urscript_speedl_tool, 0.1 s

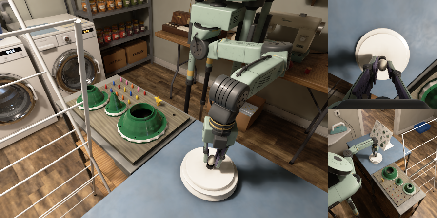R 154 500 370, 1 100 0, -99 1 15, 23. Base. Camera 591, 0 63 77, 100 -1 0

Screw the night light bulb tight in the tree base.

speedl(in_tool([0.000, 0.000, 0.000, -0.10, -0.04, 2.03]), a=5)
rq_move(213)
set_base([0.000, 0.000, 0.00])
